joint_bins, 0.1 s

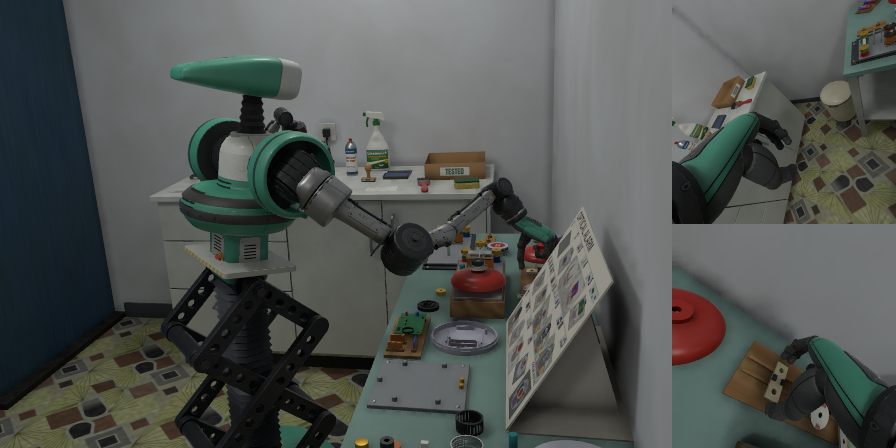R joints 47 37 -24 80 13 -86 59, 619 -402 35, 0 0 -100, 66 -75 0, 71, tips 15 4 124, 24 90 125, 6 90 125, -10 40 66, -21 39 59. L joints 15 49 23 127 57 -100 11, 431 365 192, 0 1 -100, -100 9 0, 30, tips 15 -24 125, 24 -69 126, 6 -69 125, -10 -41 66, -21 -39 59. Torso joints 238. Base. Camera -628 -1562 648, 48 83 -28, 86 -51 -7

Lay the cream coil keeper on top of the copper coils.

127 128 128 127 128 129 128 189 128 128 128 128 128 128 128 128 128 128 128 128 128 128 128 128 128 128 128 128 128 128 80 128 128 128 128 128 128 128 128 128 128 128 128 128 128 128 128 128 128 128
